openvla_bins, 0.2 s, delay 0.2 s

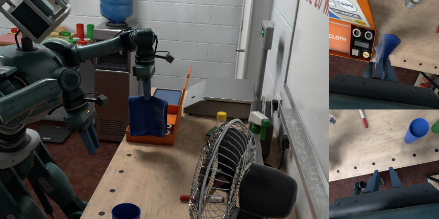R -200 107 1163, 29 90 32, -13 37 -92, 28. L -61 -49 1466, 4 93 37, -14 37 -92, 8. Base. Camera 1612, 4 -93 -38

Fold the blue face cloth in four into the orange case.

128 128 128 128 128 128 66 132 122 162 128 128 128 9 128 128 128
